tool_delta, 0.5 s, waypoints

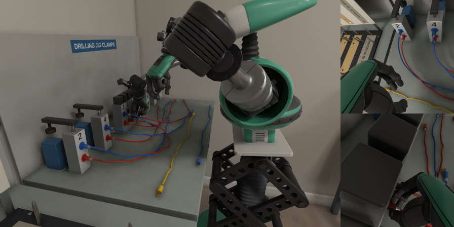R -195 396 980, -30 93 -19, 28 28 92, 7, tips 15 35 124, 24 58 125, 6 57 126, -11 43 56, -22 42 51. L -31 183 692, 20 96 19, 84 -27 47, 25, tips 15 -27 124, 24 -66 125, 6 -67 125, -10 -40 66, -22 -39 60. Base. Camera 1310, 0 35 94, 100 0 0

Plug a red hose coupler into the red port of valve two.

R501500501500500500517t500491500i500509500m500511499r500498507l501498508 L500499500500500500499t500500500i500499500r500500500l500500500 B500500500
